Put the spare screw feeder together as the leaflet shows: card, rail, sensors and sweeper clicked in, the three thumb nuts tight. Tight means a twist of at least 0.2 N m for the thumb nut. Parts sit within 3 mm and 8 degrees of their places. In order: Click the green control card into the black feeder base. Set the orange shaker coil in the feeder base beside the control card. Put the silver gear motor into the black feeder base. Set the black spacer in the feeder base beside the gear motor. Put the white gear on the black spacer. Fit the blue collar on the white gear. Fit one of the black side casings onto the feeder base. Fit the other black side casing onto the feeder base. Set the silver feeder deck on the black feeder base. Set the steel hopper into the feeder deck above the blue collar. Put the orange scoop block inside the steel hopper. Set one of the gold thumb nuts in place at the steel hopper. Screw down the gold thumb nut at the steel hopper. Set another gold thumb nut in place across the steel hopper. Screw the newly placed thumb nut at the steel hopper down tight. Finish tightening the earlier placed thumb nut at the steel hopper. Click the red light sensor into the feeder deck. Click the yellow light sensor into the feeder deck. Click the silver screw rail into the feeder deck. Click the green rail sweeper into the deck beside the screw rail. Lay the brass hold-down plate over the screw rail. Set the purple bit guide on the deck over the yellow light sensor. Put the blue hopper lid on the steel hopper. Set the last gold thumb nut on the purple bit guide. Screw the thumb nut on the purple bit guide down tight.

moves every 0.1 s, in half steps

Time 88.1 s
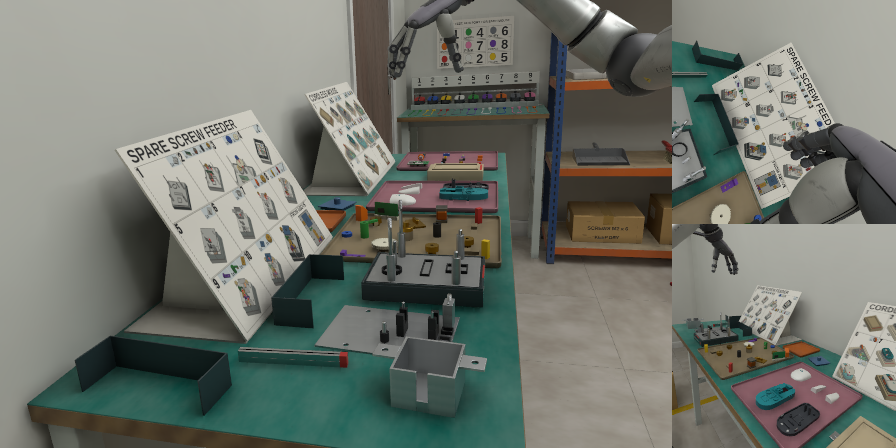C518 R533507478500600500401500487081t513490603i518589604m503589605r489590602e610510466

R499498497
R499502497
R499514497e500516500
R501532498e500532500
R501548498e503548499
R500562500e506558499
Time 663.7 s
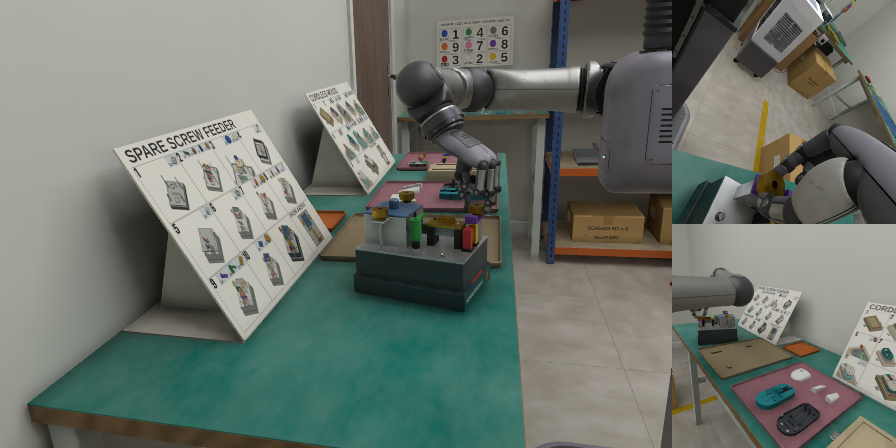C518 R547556452500600500569500428010t513523604i513554606m506537559r492534553e562521533

R500498500500588500500m500500497r500500498e520478562
R500498500500606500500
R500498500500614500500m500500498r500500498e532444565
R500498500499618502500m500500498
R500498500497618501500e536406530
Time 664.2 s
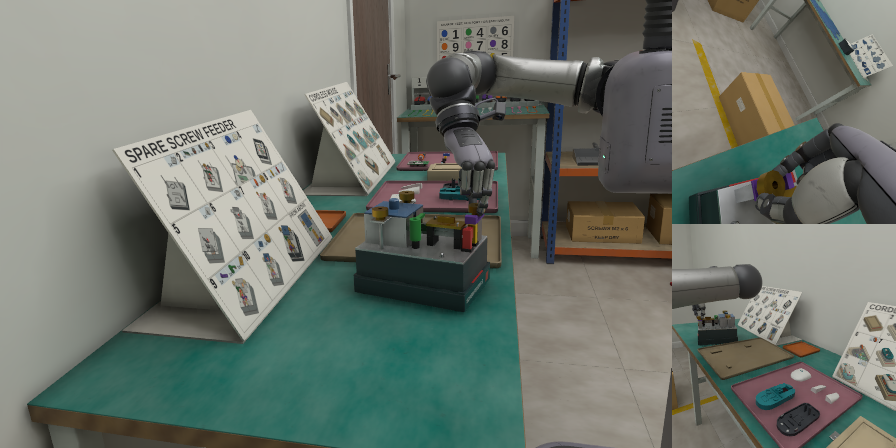C518 R547556452500600502504502400010t512523604i513554606m506537555r492534549e567512545

R500498500497618501500t503517495m500500498r500501498
R500498500497618501500e529400480
R502498501497618501500
R502498501497620501500e514426445
R500498500499620502500r500501499
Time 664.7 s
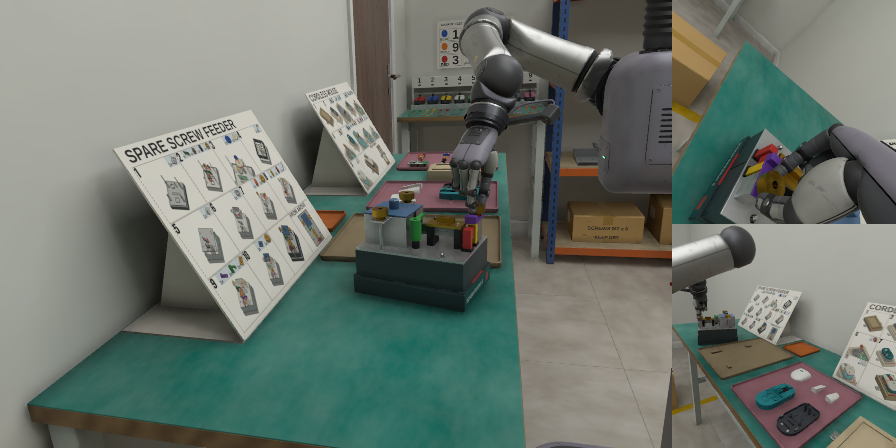C518 R547556452501600501430501429009t512524604i512554606m506537553r492535547e573493541

R500500500499620502500e500452413
R500500500501620503500
R502498501501618503500e498470397
R503498499501604503500
R503498499501584503500
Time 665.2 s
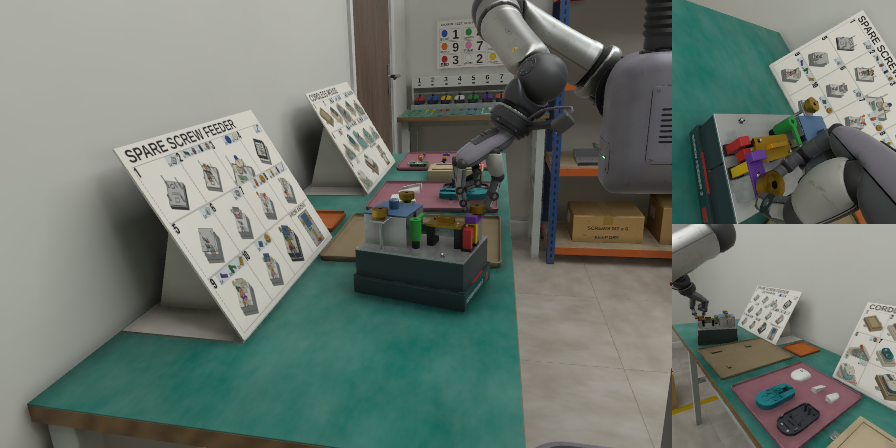C518 R547556453501600500400501503010t512524604i513554606m506537553r492536547e573485523

R503498499501556503500
hold
hold
R502500501500504500500
hold
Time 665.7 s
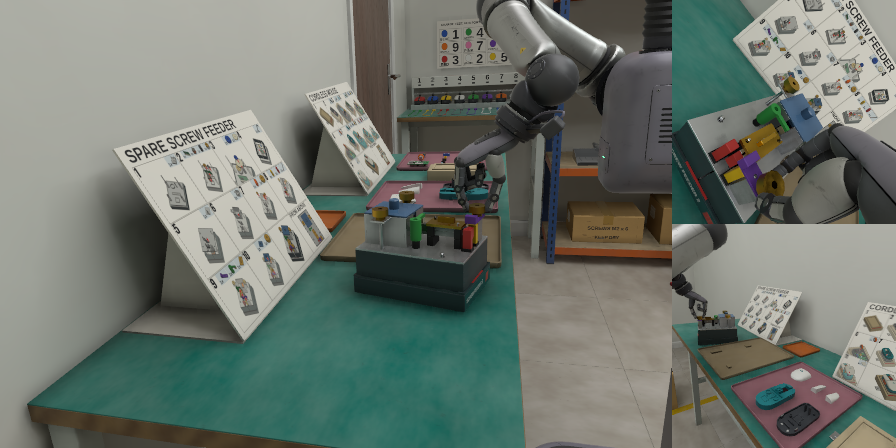C518 R547556453500600500404500527010t512524604i513554606m506537553r492536547e573484517

hold
R501494498t502510498i502489497
R501490498t500502500i500498500
R501490498500494500500t500499500i500501500e498502511
R500492500500484500500t500498500i500502500
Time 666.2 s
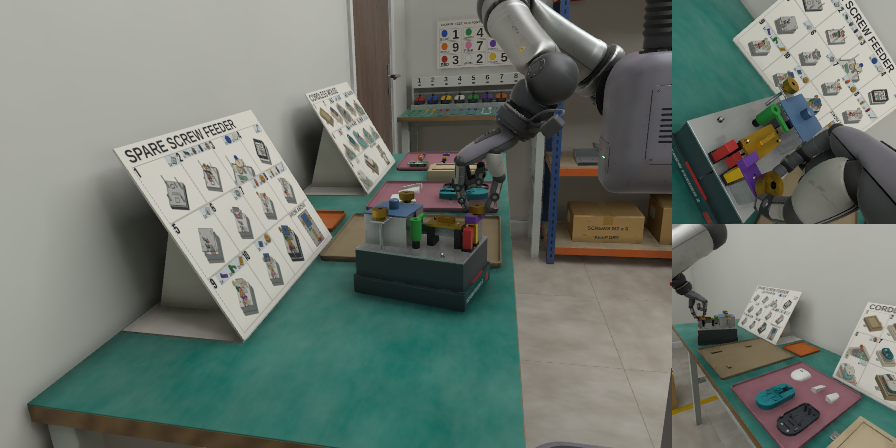C518 R547556452500600500404500527011t512522605i512555606m506537553r492536547e573483517

R502494501500468500500t500497499i500503499
R500496500500448500500t500494500i500506500m500500501r500499501
R500500500500418500500t500495500i500505500m500499505r500499504e499516573
R500500500500394500500t500498501i500503500m500499506r500500505
R502500501500376500500m500499506r500500506e498542608
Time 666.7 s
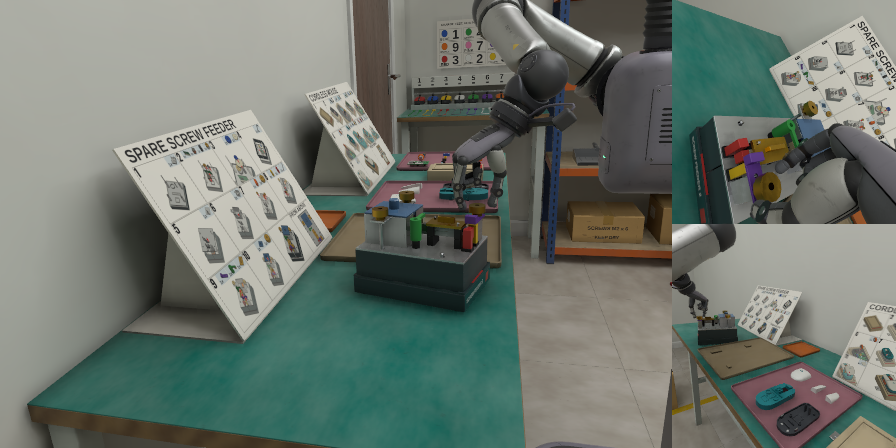C518 R547555452501600500401501485020t512517604i512561606m506536557r492535550e573485528

R502498501500370500500t500501500m499500505r500499505
R502498501499370502500e499560592
R500498500499374502500r500499502
R498498499497376501500e485586554
R497498498497376501500
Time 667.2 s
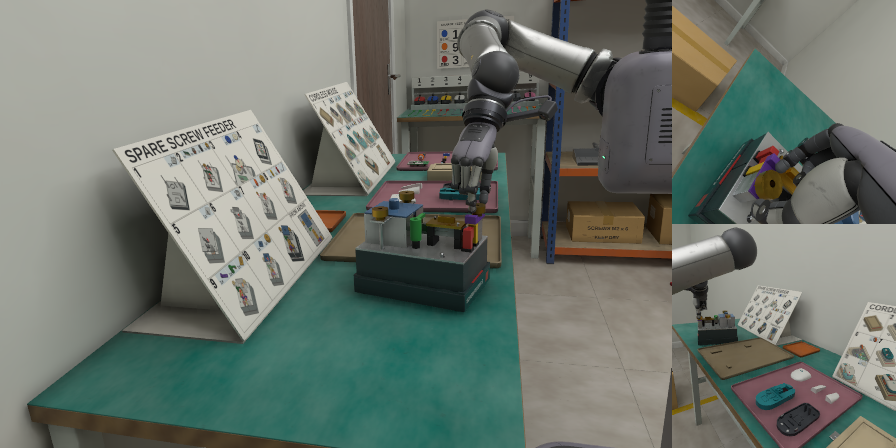C518 R547555453501600502449502414019t512518604i512562606m505536562r492534555e572497545

R497500498497374501500
R498500499497370501500e464604482
R501498498497366501500
R502498497497364501500e462574429
R502498497496376500500
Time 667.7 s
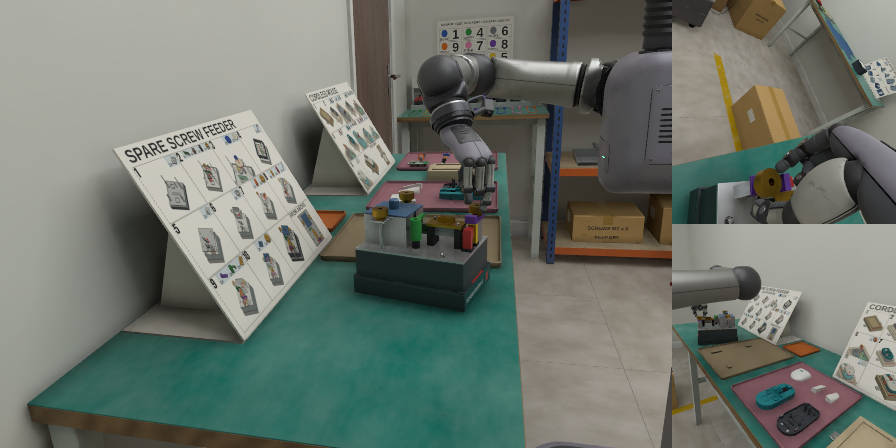C518 R547555453500600502526502403019t512518604i512562606m505536562r492534555e565516541

R502498497496396500500
R503500499498424499500
R503506499500448500500
R503508499500470500500
hold
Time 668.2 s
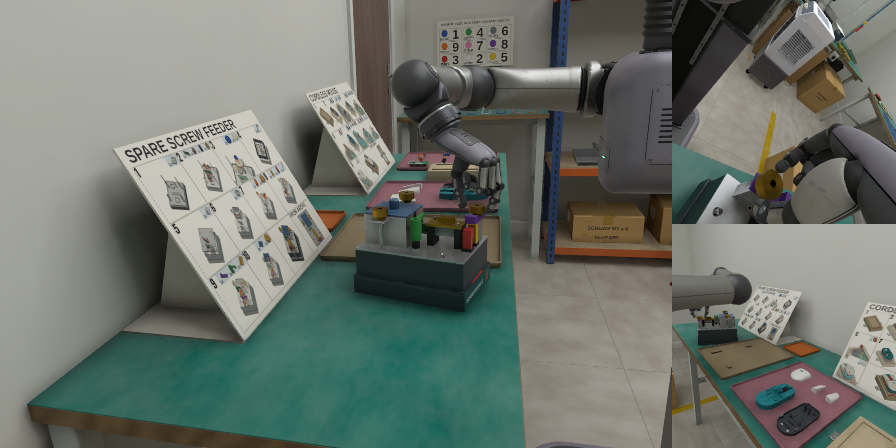C518 R547556453500600500578500437019t512518604i512562606m505536562r492534555e562520529

hold
R501500498
hold
hold
Rt500505500i500494500
hold
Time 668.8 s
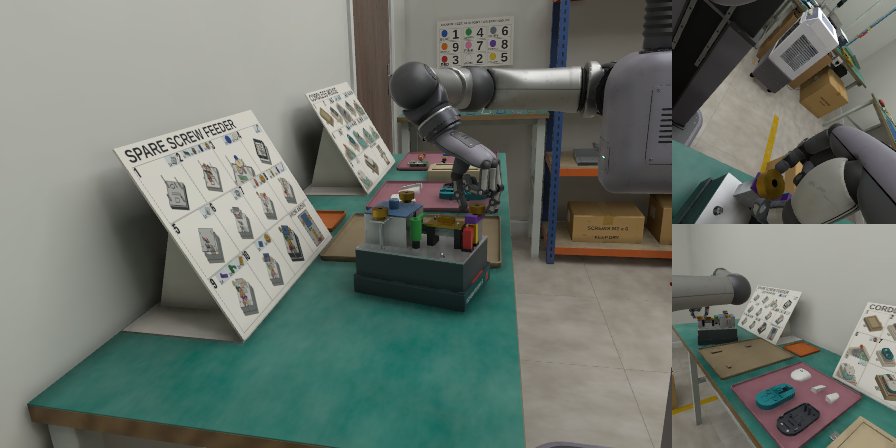C518 R547556453500600500579500439016t512520604i513559606m505536562r492534555e562520529

Rt500505500i500493500
Rt500504500
Rt500502500i500499499
Rt501506499i501491498
Rt501512496i502485495m500500498r500500498
Rt502517495i503481494m500500497
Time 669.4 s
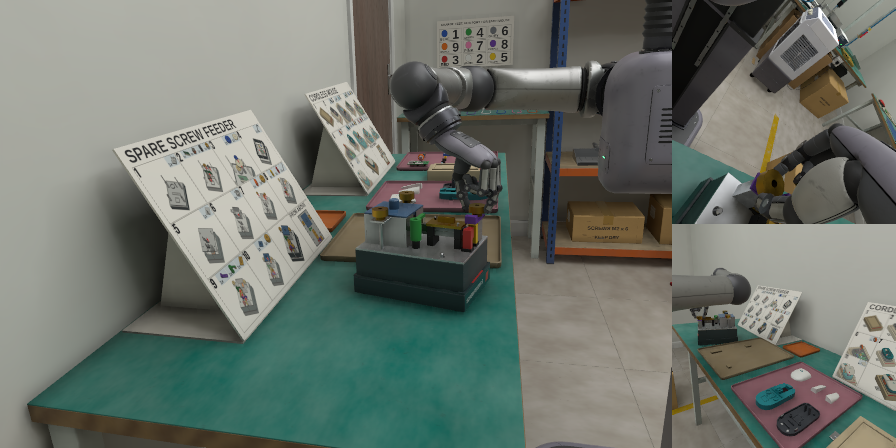C518 R547556452500600500579500439010t512523604i513555605m505536561r492534554e562520529

R500500500502504501500t502516495r500500497
R500498500502520501500t502516495i503482494m500500497e504504519
R500498500502542501500r500500498
R500498500500570500500m500500497r500500498
R500498500500594500500e521480572
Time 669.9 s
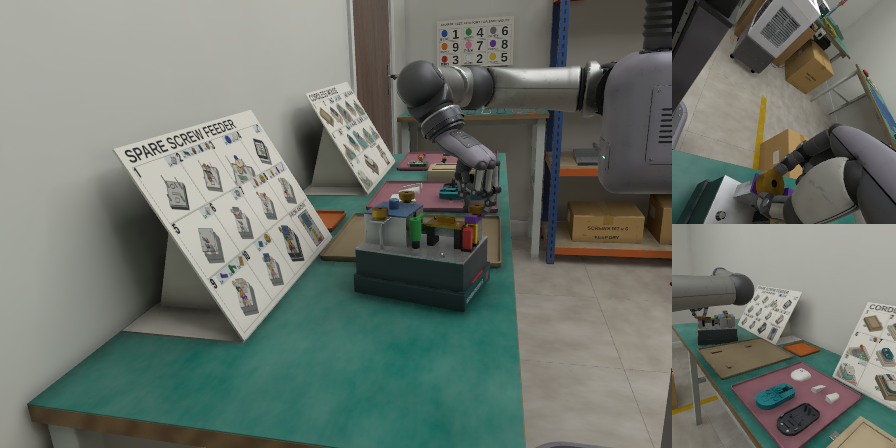C518 R547556452500600501561501421009t512524604i513555605m505536556r492534551e562520533

R502498501499608502500m500500497r500500498
R502498501497614501500
R502498501497616501500r500501498e535430557
R501498498498616499500m500501499r500501498
R501498498498616499500e536398511
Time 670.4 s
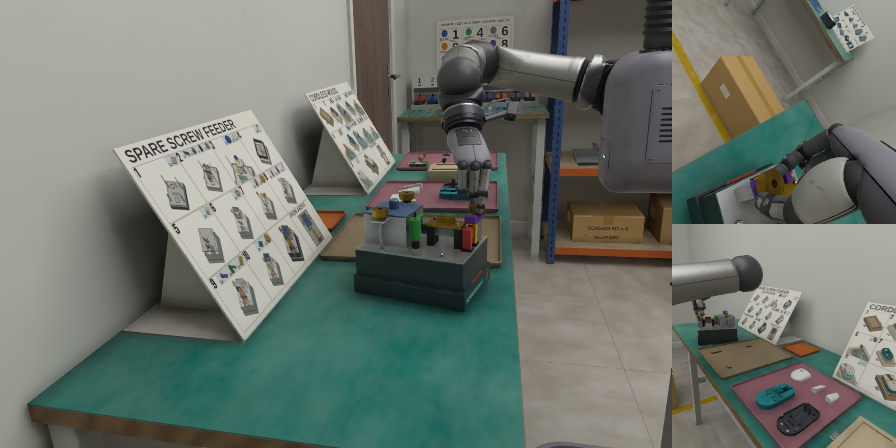C518 R547556453500600502486502401010t513524604i513555605m505537554r492535548e568509546

R503498499497616501500e535392486
R503500499497616501500m500501499r500501499
R503500499497618501500e520416449
R501500498497618501500
R501498498499618502500e503448419
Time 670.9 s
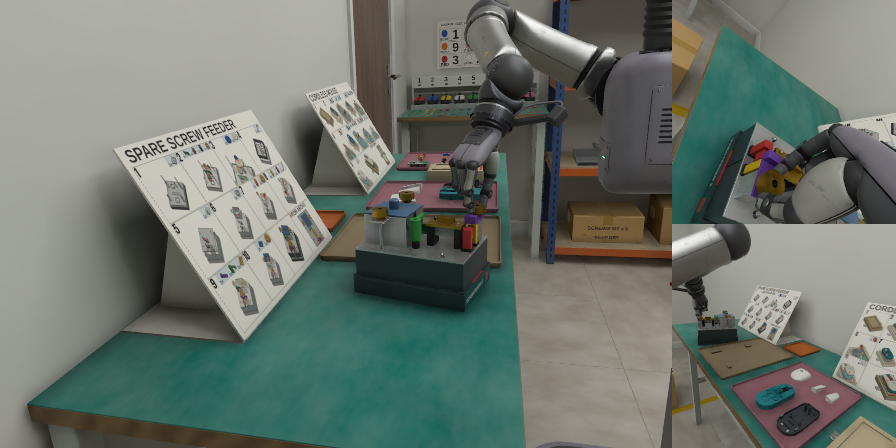C518 R547557453501600501424501435010t512524604i513555605m505538553r492536547e574490539

R501498498499618502500
R501498498501614503500
R500498500501600503500e499478412
R501500498501578503500
R500500500500548500500
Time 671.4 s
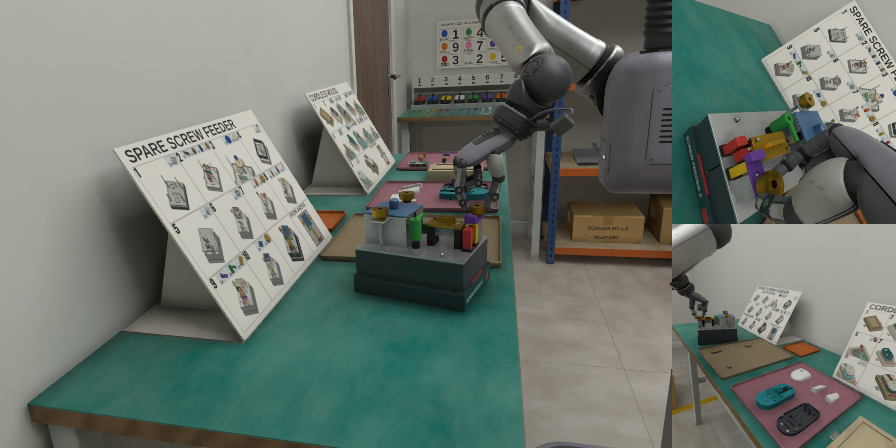C518 R547556452500600500400500507010t512524604i513554605m505538553r492536547e574483522

R500500500500524500500
hold
hold
hold
hold
R501498498t503516495i502484495
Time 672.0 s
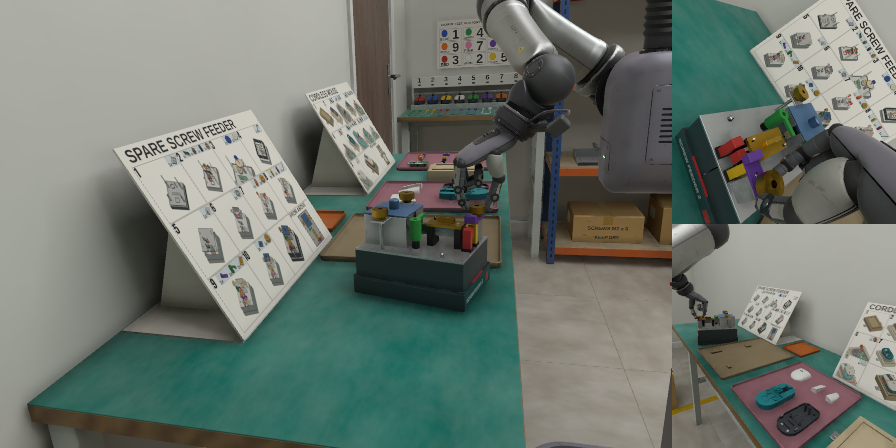C518 R547556453500600500401500513010t512523604i513554605m505538553r492536547e574483520

R501494498t502508498i501492498
R501490498t500499500i501500500
R501490498500494500500t499498500i500501500
R501492498500484500500t499497500i500502500
R501496498500466500500t500497500i500504500
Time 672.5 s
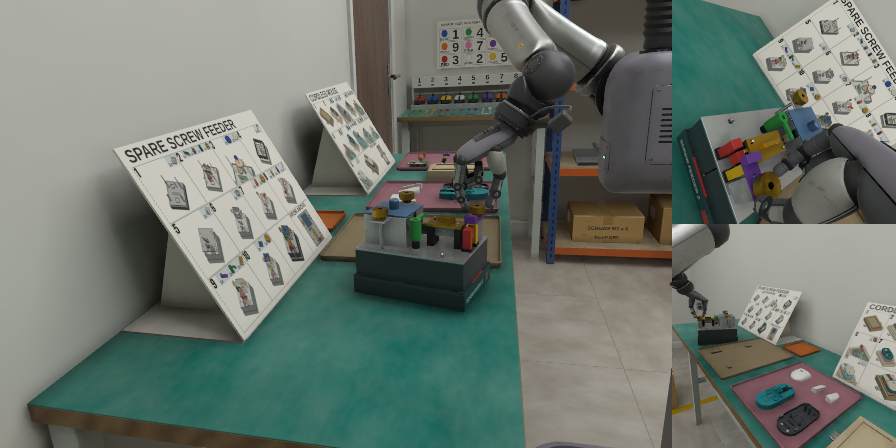C518 R547555452500600500400500508014t512521604i513557606m505538553r492536547e574482520

R500498500500448500500t500497500e498510548
R500500500500420500500i500503500m500499503r500499502
R502500501500394500500m500499506r500499504e497534595
R502500501500376500500t501499500m500498506r500499504
R502498501499370502500m500500506r500499505e498558598
